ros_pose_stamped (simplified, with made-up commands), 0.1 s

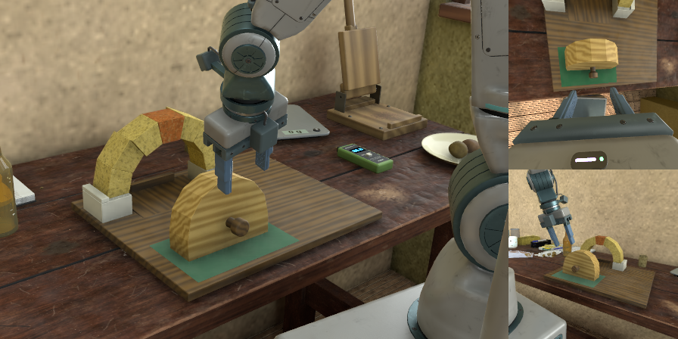R 404 119 179, 31 -19 -93, 17 -95 25, 62. Camera -338 581 569, 77 -50 -40, -52 -85 5
pose: {position: {x: 0.4037, y: 0.1192, z: 0.1791}, orientation: {x: 0.977, y: 0.105, z: 0.148, w: 0.114}}
gripper: {position: 0.0621}

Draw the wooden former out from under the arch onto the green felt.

finished: true
